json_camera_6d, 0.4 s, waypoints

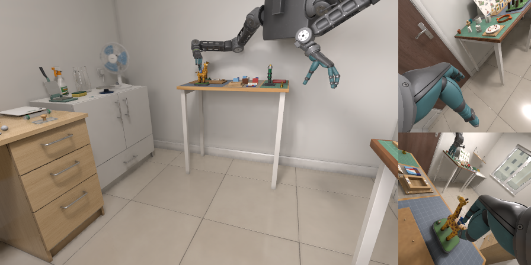R 7 -513 1731, 5 98 20, 13 20 -97, 11, tips 15 28 124, 15 66 126, 6 43 74, -10 40 66. L 535 -218 966, -5 94 34, -72 -27 63, 96, tips 15 12 123, 21 -106 124, 4 -106 125, -13 -107 122. Base. Camera 1063, -3 -94 -34
{"right": {"position": [0.007, -0.513, 1.731], "rotation": [0.990, -0.074, 0.118, 0.130, 0.197, -0.972], "gripper": 0.011, "thumb": [0.015, 0.028, 0.124], "index": [0.015, 0.066, 0.126], "middle": [0.006, 0.043, 0.074], "ring": [-0.010, 0.040, 0.066]}, "left": {"position": [0.535, -0.218, 0.966], "rotation": [-0.688, 0.216, -0.693, -0.724, -0.269, 0.635], "gripper": 0.096, "thumb": [0.015, 0.012, 0.123], "index": [0.021, -0.106, 0.124], "middle": [0.004, -0.106, 0.125], "ring": [-0.013, -0.107, 0.122]}, "base": [0.000, 0.000, 0.000]}

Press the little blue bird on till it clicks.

{"right": {"position": [0.011, -0.505, 1.735], "rotation": [0.990, -0.078, 0.114, 0.128, 0.204, -0.970], "gripper": 0.011, "thumb": [0.015, 0.029, 0.125], "index": [0.015, 0.065, 0.125], "middle": [0.006, 0.043, 0.074], "ring": [-0.010, 0.040, 0.066]}, "left": {"position": [0.536, -0.218, 0.965], "rotation": [-0.688, 0.216, -0.693, -0.724, -0.269, 0.635], "gripper": 0.096, "thumb": [0.015, 0.012, 0.123], "index": [0.021, -0.106, 0.124], "middle": [0.004, -0.106, 0.125], "ring": [-0.013, -0.107, 0.122]}, "base": [0.000, 0.000, 0.000]}
